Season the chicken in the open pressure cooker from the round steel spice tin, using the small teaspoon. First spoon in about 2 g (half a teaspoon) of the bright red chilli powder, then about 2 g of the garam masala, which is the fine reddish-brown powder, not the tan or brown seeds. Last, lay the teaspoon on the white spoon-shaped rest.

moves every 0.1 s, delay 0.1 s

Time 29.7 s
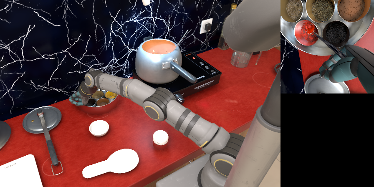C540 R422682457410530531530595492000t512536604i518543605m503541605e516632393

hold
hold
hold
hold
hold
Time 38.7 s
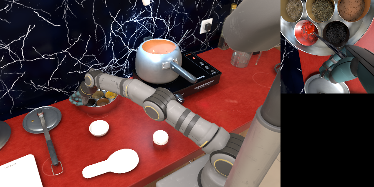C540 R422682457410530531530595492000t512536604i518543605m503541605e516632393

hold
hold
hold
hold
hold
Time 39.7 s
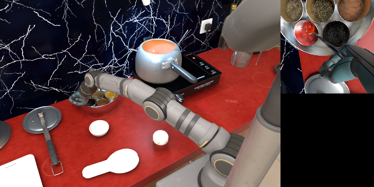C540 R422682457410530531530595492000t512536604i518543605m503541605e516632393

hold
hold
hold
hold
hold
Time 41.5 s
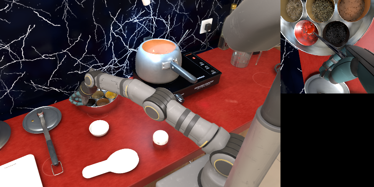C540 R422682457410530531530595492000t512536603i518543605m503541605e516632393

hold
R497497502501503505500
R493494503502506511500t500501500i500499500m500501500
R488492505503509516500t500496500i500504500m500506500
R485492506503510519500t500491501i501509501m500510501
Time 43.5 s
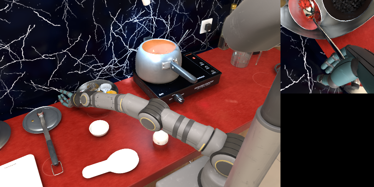C540 R409681463422485561478597496014t513526605i518552606m503553605e512642391

hold
hold
hold
hold
hold
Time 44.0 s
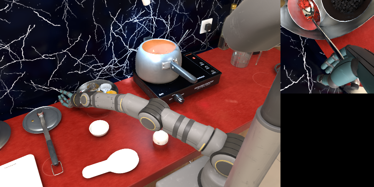C540 R409681463422485561478597496014t513526605i518552606m503553605e512641391

hold
hold
hold
hold
R507502499495499499500
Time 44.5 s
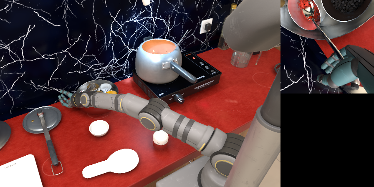C540 R409681463422485561478597496014t513526605i518552606m503553605e512641391

R513505497490497498500
R520508496487496498500
R524511495486495498500
R525510494486494498500
R524507494487494497500
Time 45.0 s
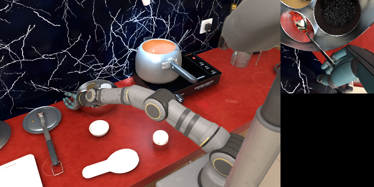C540 R415685462419495559481596481014t513526605i518552606m503553605e517635395

R520504495489495498500
R516502497491496498500
R510501498
hold
hold
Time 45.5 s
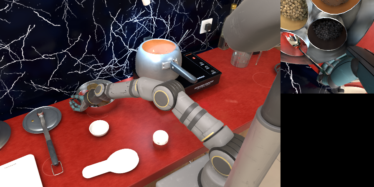C540 R422687460416505554484593468014t513526605i518552606m503553605e523629400

hold
hold
R501499501
hold
R502499502
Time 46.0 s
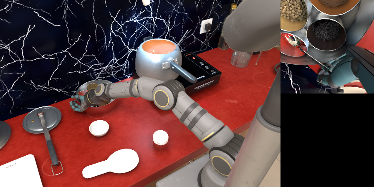C540 R422687459416505554485593467014t513526605i518552606m503553605e524628401

hold
hold
hold
hold
hold
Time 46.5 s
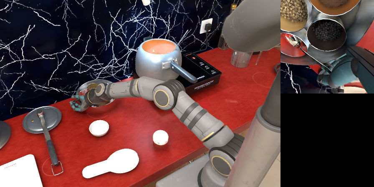C540 R422687460416505554485593467014t513526605i518552606m503553605e524628401

R503499499
R505499496500499500500
R507499495
R507500494500498500500
hold
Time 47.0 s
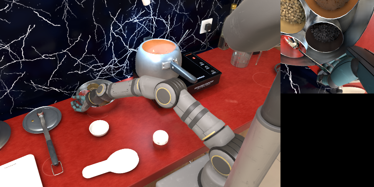C540 R423687459416505554485593467014t513526605i518552606m503553605e525627401

hold
hold
hold
hold
hold
R501500499
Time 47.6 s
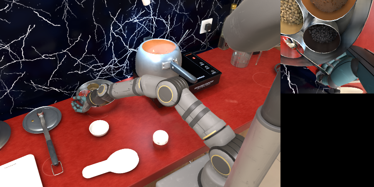C540 R424687458415505553485593467014t513526605i518552606m503553605e527626402

hold
hold
hold
hold
hold
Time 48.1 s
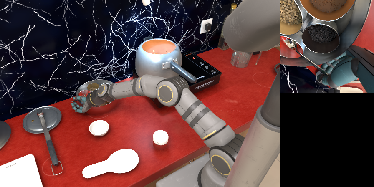C540 R424687457415505553485593467014t513526605i518552606m503553605e527626402

Rt500504500i500496500m500496500
Rt500506500i500494500m500495500
Rt500506500i500494500m500495500
Rt500505500i500493500m500495500
Rt500505500i500494500m500495500
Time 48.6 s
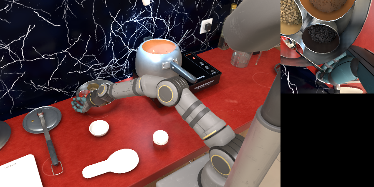C540 R424687457415505553485593467003t513531605i518547606m503548605e527626402

hold
Rt501506498i500495498m500499499
Rt501513494i499491496m500498498
Rt502519491i499487494m501496497
hold
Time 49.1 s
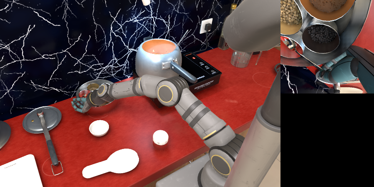C540 R424687457415505553485593467000t513537603i518541605m503544604e527626402

Ri498490495m500496498
Ri496493497
Ri496495498
Ri497494497
Ri498492496
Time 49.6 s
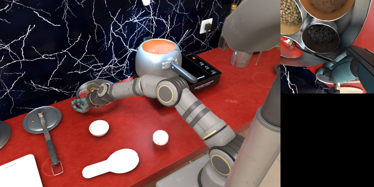C540 R424687457415505553485593467000t511542601i518539604m503543604e527626402

hold
Rt503502500i499498499m501498500
Rt503495502i502502502m501500501
Rt503495501i503503501
Rt502496501
Ri501502501m500500499
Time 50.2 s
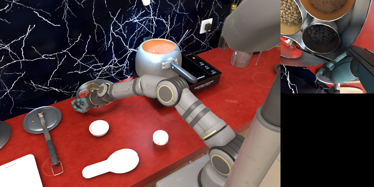C540 R424687457415505553485593467000t510540601i518539604m504545606e527626402

Rt501496501m499500500
Ri501502501
hold
Rt500496501i501502501
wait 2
Rt501499500m501500499
Rt502507498i499495498m501497498
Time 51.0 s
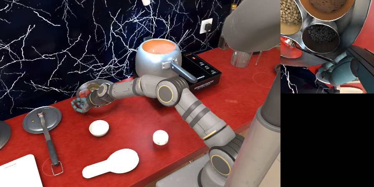C540 R424687457415505553485593467000t510536602i520542606m503545606e527626402

Rt503514495i498490496m501495497
Rt503514494i498490495m501495497
Rt501504499i498497499m500498499
Rt500495502i498505502m500499500
Ri499505502m500499500
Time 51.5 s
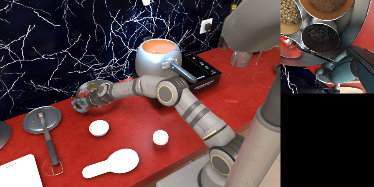C540 R424687457415505553485593467000t511541601i520538604m503545605e527626402

Rt501497501
hold
hold
hold
hold
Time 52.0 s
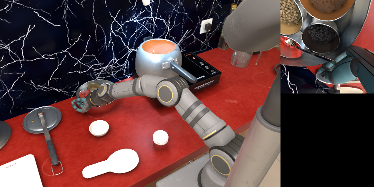C540 R424687457415505553485593467000t510538602i519540605m503545605e527626402

hold
Rt501498500
hold
hold
hold
hold
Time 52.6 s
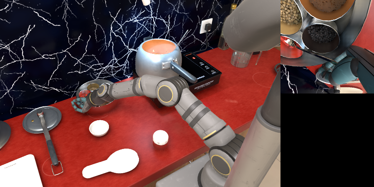C540 R424687457415505553485593467000t510538601i519540605m503545605e527626402

hold
hold
hold
Rt501499501
hold
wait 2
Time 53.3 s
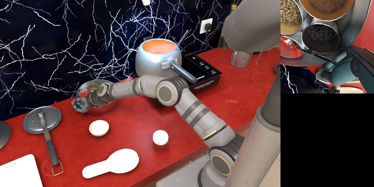C540 R424687457415505553485593467000t510537602i519541605m503545605e527626402

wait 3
Ri500499500
Rt501500501
hold
hold
Rt501500500
hold
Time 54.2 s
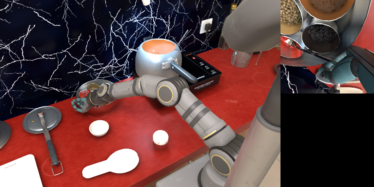C540 R424687457415505553485593467000t510538602i519541605m503544606e527626402

Rm500498500
Rm500498499
Ri499499500
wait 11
Ri501500500
Rt501500500
hold
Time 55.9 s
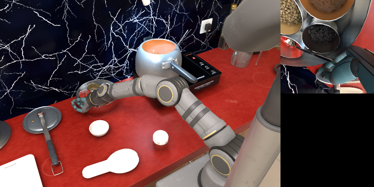C540 R424687457415505553485593467000t510537602i519540605m503544605e527626402

hold
hold
R501495501m500499500
R501490501501501501500t501496500i500504501m500502500
R501486503501501502500t501491501i500510502m500506500
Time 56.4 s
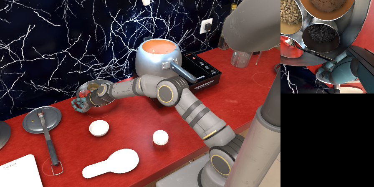C540 R424687457415505553485593467000t510537602i520540605m503544605e527625402

R501484504501501503500t501488501i500512501m500508500
R500485505502501504500t501491501i500513500
R497486505503502504500i499509499
R491488505503502504500i499504500
R485489506503502505500t501500501
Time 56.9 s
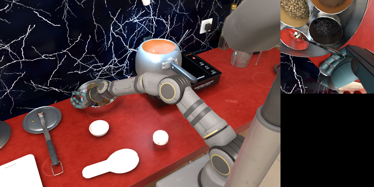C540 R424681459416500555480593470015t511526603i519554606m503552605e528623402

R480492507503502505500i500499500
R478493509503502505500i499499499
R478494509503502505500
R479495510503502505500
R483497509503502504500
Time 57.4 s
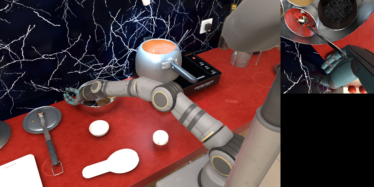C540 R415678462418492557473593475014t512526604i517553605m503552605e523630400

R486499507502502503500
R490502504
R492505500
R496508497
R498508496500499499500
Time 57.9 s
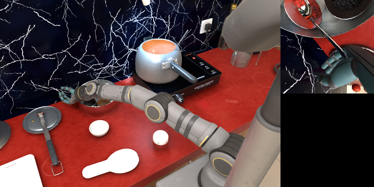C540 R410678464420488558470593477014t512526604i517553605m503552605e517640397

R500506497
hold
R501501500499500500500
hold
hold
